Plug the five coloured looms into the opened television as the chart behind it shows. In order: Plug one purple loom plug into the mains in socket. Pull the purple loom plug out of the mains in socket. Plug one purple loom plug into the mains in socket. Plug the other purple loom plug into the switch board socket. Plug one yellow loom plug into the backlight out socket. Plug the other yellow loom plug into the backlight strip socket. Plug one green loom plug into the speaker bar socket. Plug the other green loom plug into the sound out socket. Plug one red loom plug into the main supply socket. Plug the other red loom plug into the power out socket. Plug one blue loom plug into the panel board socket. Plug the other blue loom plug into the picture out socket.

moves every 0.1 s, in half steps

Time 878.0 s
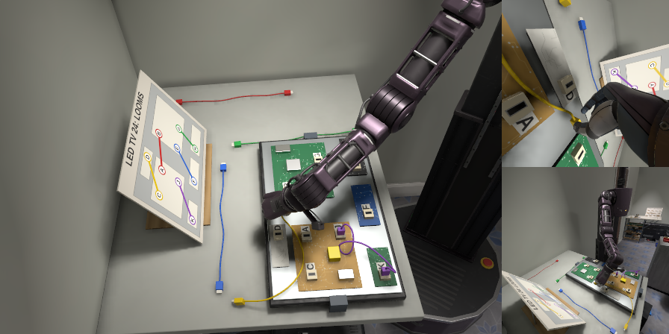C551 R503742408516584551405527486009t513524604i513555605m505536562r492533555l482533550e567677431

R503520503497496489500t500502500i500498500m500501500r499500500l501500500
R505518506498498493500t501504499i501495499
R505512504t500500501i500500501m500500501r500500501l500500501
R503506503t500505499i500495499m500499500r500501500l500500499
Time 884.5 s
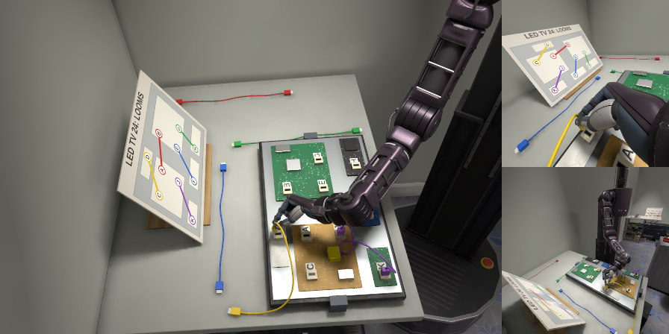C551 R501733394428563471465503593000t513532605i514544606m505538553r492536547l482535543e585687432

hold
hold
hold
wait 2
R502498501500494500500
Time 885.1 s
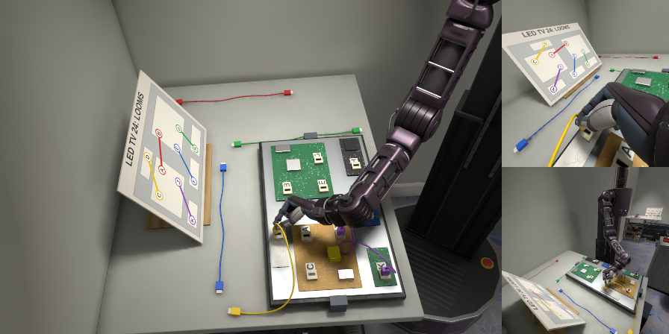C551 R501733394428563471465504594000t513532605i514544606m505538553r492536547l482535543e584687432

R501498502499488502500
R501498504499480502500
R501498504502472501500
R499498502502464501500
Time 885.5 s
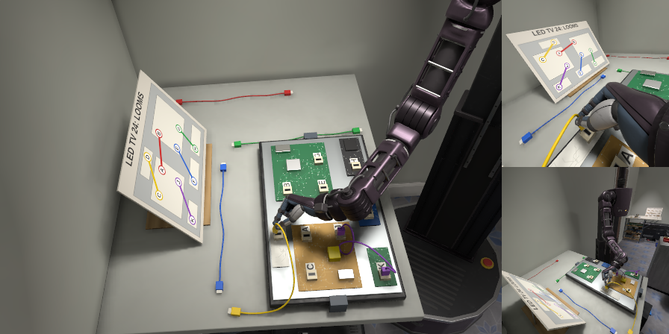C551 R501733394433563462453503588000t513532605i514544606m505538553r492536547l482535543e586690438

R499498504501460502500
R499498504499458502500
R499498504499458502500e484508573
R499500502500458500500
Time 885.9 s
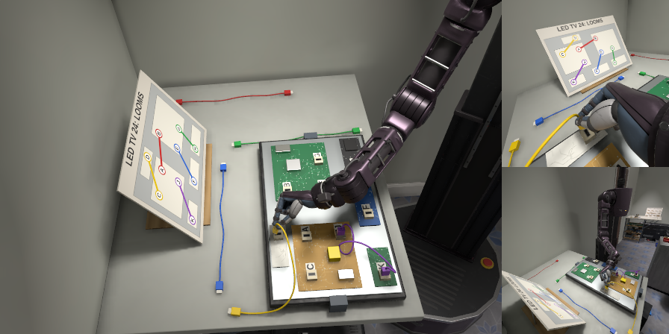C551 R501733394445563444430502571000t513532605i514544606m505538553r492536547l482535543e586693450

R499500504502458501500
R499498502502460501500
R499498502501460502500
R498498501499458502500
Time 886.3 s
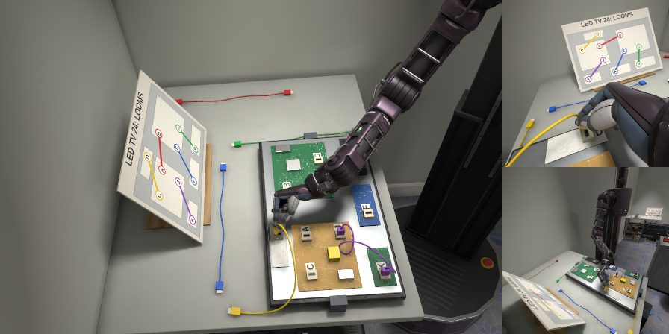C551 R501733394463563432412501548000t513532605i514544606m505538553r492536547l482535543e581692463

R498500501500458500500
R496500501502458501500e441464551
R496500501502460501500
R496498499500460500500
